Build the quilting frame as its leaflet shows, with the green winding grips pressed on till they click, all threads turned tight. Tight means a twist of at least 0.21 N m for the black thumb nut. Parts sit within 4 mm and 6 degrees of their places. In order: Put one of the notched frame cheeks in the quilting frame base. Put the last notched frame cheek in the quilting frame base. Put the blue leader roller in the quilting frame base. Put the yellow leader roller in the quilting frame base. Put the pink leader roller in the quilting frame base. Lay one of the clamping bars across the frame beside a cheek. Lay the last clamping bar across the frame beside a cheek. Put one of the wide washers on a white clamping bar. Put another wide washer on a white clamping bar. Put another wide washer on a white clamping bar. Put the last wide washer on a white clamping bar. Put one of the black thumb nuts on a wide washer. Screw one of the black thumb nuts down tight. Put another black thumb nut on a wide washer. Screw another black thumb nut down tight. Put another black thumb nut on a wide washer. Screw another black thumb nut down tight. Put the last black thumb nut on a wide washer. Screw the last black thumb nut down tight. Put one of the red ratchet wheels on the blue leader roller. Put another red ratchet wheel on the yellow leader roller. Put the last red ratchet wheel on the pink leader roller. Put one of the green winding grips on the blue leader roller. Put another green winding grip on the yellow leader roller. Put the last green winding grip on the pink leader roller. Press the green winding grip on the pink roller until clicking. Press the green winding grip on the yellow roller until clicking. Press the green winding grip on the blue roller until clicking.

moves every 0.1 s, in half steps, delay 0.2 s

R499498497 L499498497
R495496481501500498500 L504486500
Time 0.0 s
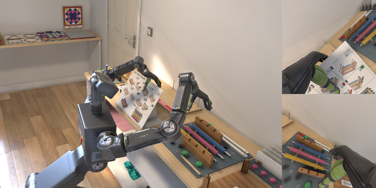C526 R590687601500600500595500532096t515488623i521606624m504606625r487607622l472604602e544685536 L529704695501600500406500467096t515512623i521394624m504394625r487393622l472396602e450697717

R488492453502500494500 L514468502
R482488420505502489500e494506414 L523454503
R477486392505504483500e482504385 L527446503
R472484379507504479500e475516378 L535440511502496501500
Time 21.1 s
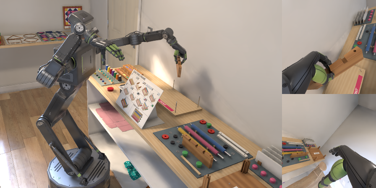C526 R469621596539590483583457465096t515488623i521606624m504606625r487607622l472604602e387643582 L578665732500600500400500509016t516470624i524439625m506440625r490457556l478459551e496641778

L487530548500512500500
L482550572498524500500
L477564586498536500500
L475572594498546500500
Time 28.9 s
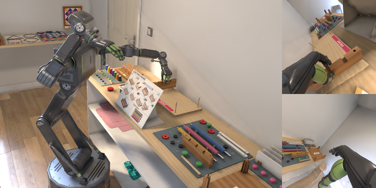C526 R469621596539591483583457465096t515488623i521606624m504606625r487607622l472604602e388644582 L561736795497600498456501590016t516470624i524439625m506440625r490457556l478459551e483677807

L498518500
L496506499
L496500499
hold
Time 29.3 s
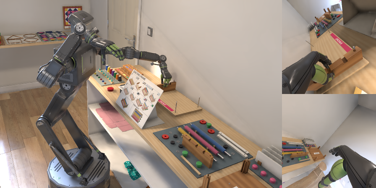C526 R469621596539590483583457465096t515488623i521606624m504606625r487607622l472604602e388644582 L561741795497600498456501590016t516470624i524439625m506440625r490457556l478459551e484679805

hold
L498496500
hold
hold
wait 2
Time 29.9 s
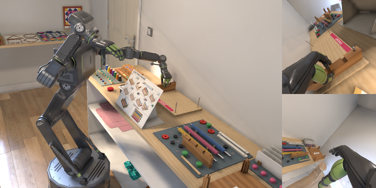C526 R469621596539590483583457465096t515488623i521606624m504606625r487607622l472604602e388644582 L561741795497600498456501590016t516470624i524439625m506440625r490457556l478459551e484678805

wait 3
Lt499490497
Lt499495499i499501500m500503499
Lt500501500i500499500m500499500
Lt500502500i500498500m500498500
Lt500504500i501496500m500496500
Lt500507500i500493500m500491500r500502502l500501501
Lt499505500r500501504l500501503
Lt499502500r500502507l501503504
Ll501501505
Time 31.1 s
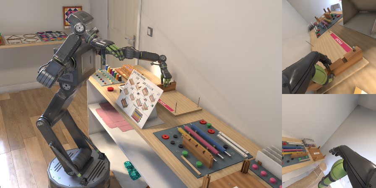C526 R469621596539590483583457465096t515488623i521606624m504606625r487607622l472604602e388644582 L561741796497600498456501590028t516476625i524433625m506433625r490458557l478459552e484678805

Lr500500504
Lr500500502l500500503
Lr500500502
Ll500500502
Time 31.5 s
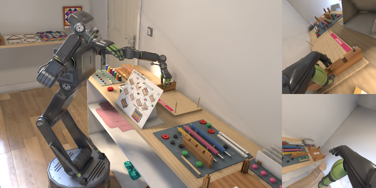C526 R469621596539590483583457465096t515488623i521606624m504606625r487607622l472604602e388644582 L561741795497600498456501590032t515477624i524431625m506430625r490459563l479461556e484678805

Lt500501500i499498500m500499500r500500502
R496514507500500502500 L498486499t500504500i499495500m500496500r500501501
R494538520503500505500 L498470500
R496568534506500515500 L499454502i500497500
R496592546509500522500 L497444503
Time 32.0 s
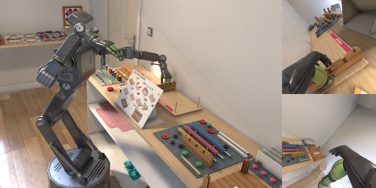C526 R469622597539591484584458465096t515488623i521606624m504606625r487607622l472604602e388644582 L561740795497600498456501590034t515478624i523429625m506428625r490459566l478461559e484678805

R496606552513500528500 L498440490500492500500
R496610554514500532500 L498438476500482500500
R496608554514500532500 L494444450500472500500
R497604550513500530500 L489454420500464502500
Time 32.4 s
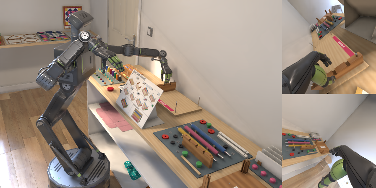C526 R468641606525596490589473463096t515488623i521606624m504606625r487607622l472604602e387647581 L561729795497600498454501589040t515480624i523426625m506426625r490460566l478461559e481674811

R496590542509500522500 L487462400500458502500
R495568532508500515500 L489462392500454500500e494478512
R497542521504500507500 L488462390502452500500
R496518509 L488458390502448500500
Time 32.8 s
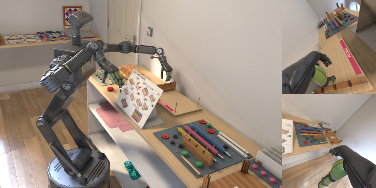C526 R467666618502600499592497461096t515488623i521606624m504606625r487607622l472604602e393651581 L560718777497600498430499571040t515480624i523426625m506426625r490460566l478461559e475670819

L491456393500444500500
L494454405500442500500
L494460421500450500500
L494472440500466498500
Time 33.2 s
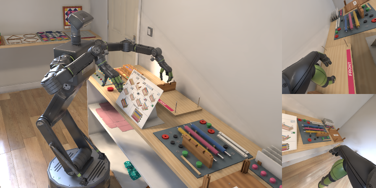C526 R467670620500600500592500461096t515488623i521606624m504606625r487607622l472604602e393652581 L559710754498600498408499539040t515480624i523426625m506426625r490460566l478461559e481667813

L496484464500480500500
L496492484500492500500
hold
hold
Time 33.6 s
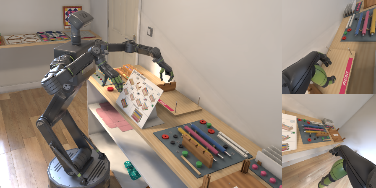C526 R467670620500600500592500461096t515488623i521606624m504606625r487607622l472604602e393652581 L558705742499600498402499518040t515480624i523426625m506426625r490460566l478461559e486666806

hold
hold
hold
L499500502
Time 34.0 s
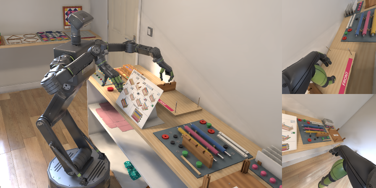C526 R467670620500600500592500461096t515488623i521606624m504606625r487607622l472604602e393652581 L558705742499600498402500518040t515480624i523426625m506426625r490460566l478461559e486666806

R498498500 L499500504
hold
R498498500
hold
B501499500
B506495497
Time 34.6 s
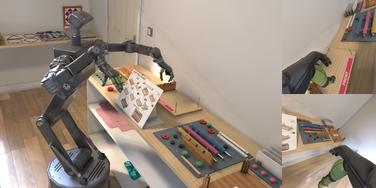C526 R467670620500600500592500461096t515488623i521606624m504606625r487607622l472604602e393652581 L558705743499600498402500518040t515480624i523426625m506426625r490460566l478461559e486666807

B516487492
B528478486
B537469482
B543464479
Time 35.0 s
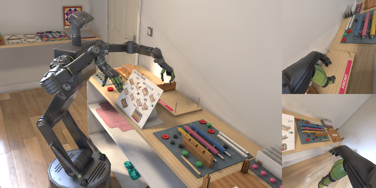C526 R468669614501600499591499459096t515488623i521606624m504606625r487607622l472604602e394652574 L562705734500600497402500520040t515480624i523426625m506426625r490460566l478461559e492666797

B545462478
B544464479
B539468481
B531474485
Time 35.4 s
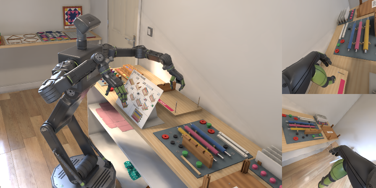C526 R476670588500600500589500454096t515488623i521606624m504606625r487607622l472604602e397652559 L576706703499600499403499526040t515480624i523426625m506426625r490460566l478461559e506666776

B521482489
B510492495
B506496497
B513492494
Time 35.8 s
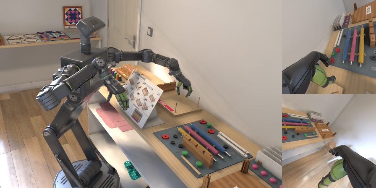C526 R478670571500600500587500450096t515488623i521606624m504606625r487607622l472604602e399652542 L583705682499600499404499529040t515480624i523426625m506426625r490460566l478461559e518666756

B526484489
B537477484
B545471481
B549469480
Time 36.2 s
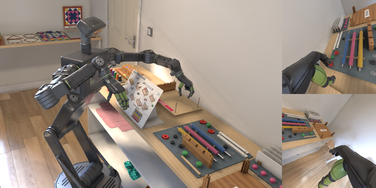C526 R480668563501600499585499448096t515488623i521606624m504606625r487607622l472604602e402652534 L589705670499600497405500532040t515480624i523426625m506426625r490460566l478461559e527666742

B548470480
B544472481
B537477484
B527483488
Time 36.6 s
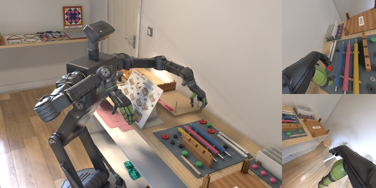C526 R488670535500600500582500443096t515488623i521606624m504606625r487607622l472604602e406652514 L602706636499600499407499538040t515480624i523426625m506426625r490460566l478461559e544666715

B516490493
hold
hold
hold
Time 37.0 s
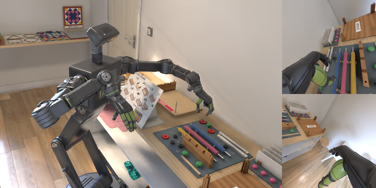C526 R489670525500600500580500441096t515488623i521606624m504606625r487607622l472604602e407652506 L606705624499600499408499540040t515480624i523426625m506426625r490460566l478461559e550666704

hold
hold
hold
hold
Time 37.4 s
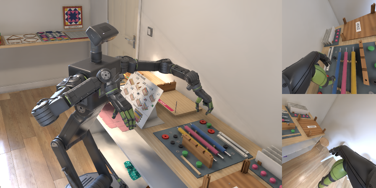C526 R489669527500600500581500441096t515488623i521606624m504606625r487607622l472604602e407652506 L606705625499600498408500540040t515480624i523426625m506426625r490460566l478461559e550666704

hold
hold
L497496504
L496502493500496500500
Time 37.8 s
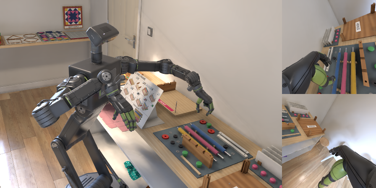C526 R489670527500600500581500441096t515488623i521606624m504606625r487607622l472604602e407652506 L606705625499600498408500540040t515480624i523426625m506426625r490460566l478461559e550666704

L495510471500484500500
L489520447502468499500
L486532422502452499500
L482542406502440499500
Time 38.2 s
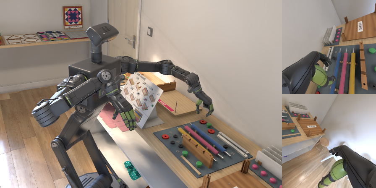C526 R489669527500600500581500441096t515488623i521606624m504606625r487607622l472604602e408652506 L605708619499600499404499529040t515480624i523426625m506426625r490460566l478461559e552667697

L477550400502434499500
L470560405502434499500e489522349
L466568419502436499500
L468566440502444499500
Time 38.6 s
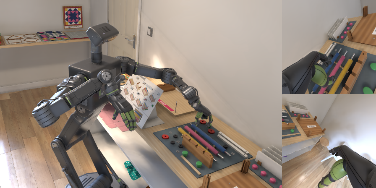C526 R489670526500600500581500441096t515488623i521606624m504606625r487607622l472604602e408652506 L601719598499600499402499482040t515480624i523426625m506426625r490460566l478461559e553673668

L474560466502458499500
L486544485499474498500
L495520498
L499504503500498500500
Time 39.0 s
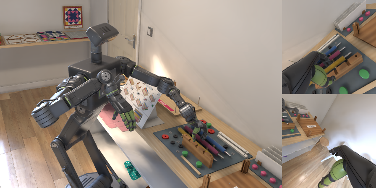C526 R489670526500600500580500441096t515488623i521606624m504606625r487607622l472604602e408652506 L596732588500600500413500451040t515480624i523426625m506426625r490460566l478461559e546678648

hold
hold
L505510506500498500500
L509524509
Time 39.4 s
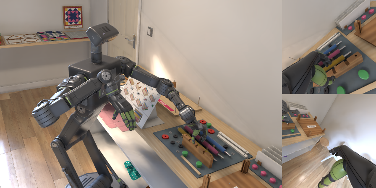C526 R489670526500600500581500441096t515488623i521606624m504606625r487607622l472604602e407652506 L596733588500600500413500450040t515480624i523426625m506426625r490460566l478461559e546679648

L507532510500498500500
L504530507
L500530504
L499528503
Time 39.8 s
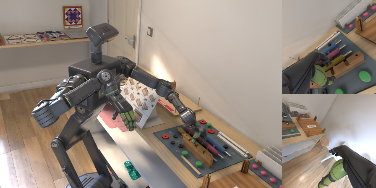C526 R489670526500600500581500441096t515488623i521606624m504606625r487607622l472604602e407652506 L597739589500600500414500449040t515480624i523426625m506426625r490460566l478461559e544681647

L499526503
L497522504
hold
L499500503
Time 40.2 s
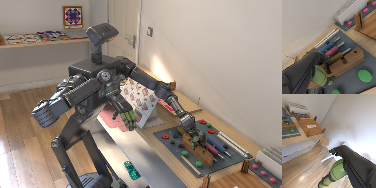C526 R489670526500600500581500441096t515488623i521606624m504606625r487607622l472604602e407652506 L597745590500600501414500449040t515480624i523426625m506426625r490460566l478461559e543684645

hold
L499498503
Lt500494500i500504500m500505500
hold
Lt500494500i500504500m500505500
Lt500495500i500504500m500505500
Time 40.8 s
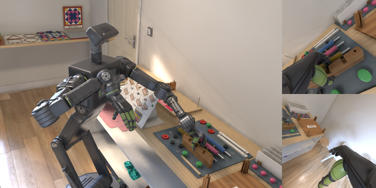C526 R489670526500600500581500441096t515488623i521606624m504606625r487607622l472604602e407652506 L597746590500600500414500449035t515478625i523427625m506428625r490460566l478461559e542684645

Lt500496500i500504500m500505500
Lt500496500i500504500m500505500
Lt500496500i500504500m500505500
Lt500495500i500504500m500505500
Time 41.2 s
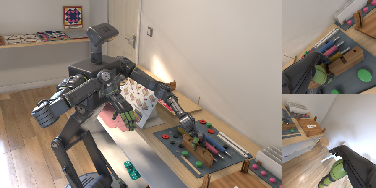C526 R489670526500600500581500441096t515488623i521606624m504606625r487607622l472604602e407652506 L597746589500600500414500449024t515472625i523433625m506434625r490460566l478461559e542684645

Lt500501500i500504500m500505500
Li500504501m500500499
Li500504500m500499499
Li500505500
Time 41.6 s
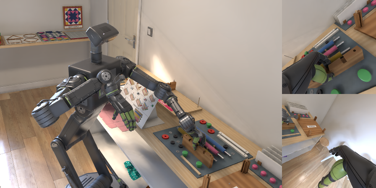C526 R489670526500600500581500441096t515488623i521606624m504606625r487607622l472604602e407652506 L597746590500600501414500449018t515471625i523437625m507438626r490460566l478461559e542684645

Lt500497499i500502499
Lt500492499i500503499m500503500
Lt501488497i499504498m500505499r500500497l500500498
Lt501487496i499506498m499505498l501500497
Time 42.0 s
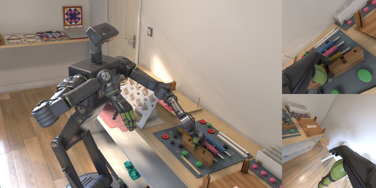C526 R489670526500600500581500441096t515488623i521606624m504606625r487607622l472604602e407652506 L597746590500600500414500449018t515472625i524439626m507437625r490460566l478461559e542684645

Lt501488497i499507498r500500497
Li499508498m499505498r500500497l501499498
Lr500500497l501499498
Ll500500498
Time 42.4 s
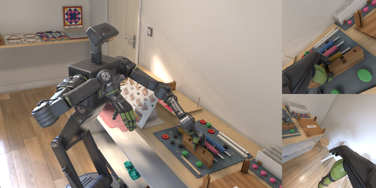C526 R489670526500600500581500441096t515488623i521606624m504606625r487607622l472604602e407652506 L597746589500600501414500449016t515470624i524440626m506439625r490460562l479460556e542684645

Lr500500497l500500498
hold
Lr500499497l500499498
L500496504
hold
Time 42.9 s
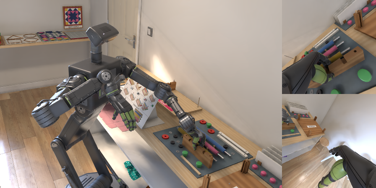C526 R489670526500600500581500441096t515488623i521606624m504606625r487607622l472604602e407652506 L597746589500600500414500449016t515470625i524440626m506439625r491460558l479460553e542684645

Lr499499499l500499499
hold
hold
L499474503m500504499r500498499l500500499
L499450503
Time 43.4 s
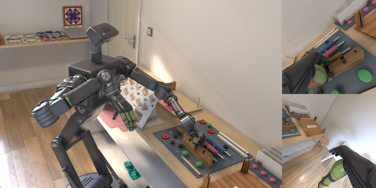C526 R489670526500600500581500441096t515488623i521606624m504606625r487607622l472604602e407652506 L597746590500600500414500449016t515470625i524440626m506439625r490459557l478458552e543684646

L500434504e516466510
L501428511
L512418532
L523416555
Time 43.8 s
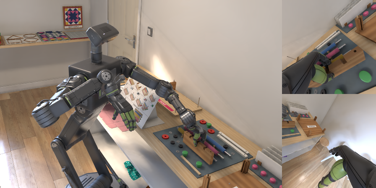C526 R489670526500600500581500441096t515488623i521606624m504606625r487607622l472604602e407652506 L598736590500600500414500449016t515470625i524440626m506439625r490457556l478458551e546679649

L531424579498512501500
L531432594498526501500
L528442605500540500500e523470630
L524448606500552500500
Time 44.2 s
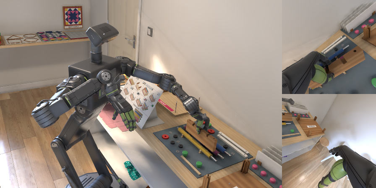C526 R489670526500600500581500441096t515488623i521606624m504606625r487607622l472604602e407652506 L603719603500600500411500455016t515470625i524440626m506439625r490457556l478458551e553673667

L520458611500560500500
L515466611498562501500
L514472609498558501500
L516472604500550500500
